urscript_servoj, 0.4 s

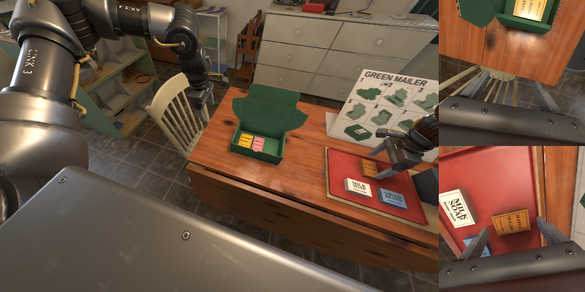R joints 105 43 -127 74 -67 17 32, 584 -455 815, 0 0 -100, 100 -1 0, 97. L joints 114 34 -114 106 -67 11 72, 546 236 911, 13 -9 -99, -99 -1 -13, 87. Torso joints 634. Base. Head 20 55. Camera 118 25 1319, 54 20 -81, 34 -94 0
servoj([1.8253, 0.7451, -2.2133, 1.2950, -1.1641, 0.3027, 0.5608]) # right
rq_move(30) # right
servoj([1.9892, 0.5990, -1.9929, 1.8554, -1.1755, 0.1852, 1.2552]) # left
rq_move(54) # left
set_torso([0.634])
set_base([0.000, 0.000, 0.0000])
set_head([0.3510, 0.9519])

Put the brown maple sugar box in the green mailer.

servoj([1.7524, 0.7451, -2.1892, 1.2706, -1.1288, 0.2691, 0.5541]) # right
servoj([1.9905, 0.5986, -1.9924, 1.8555, -1.1765, 0.1864, 1.2557]) # left
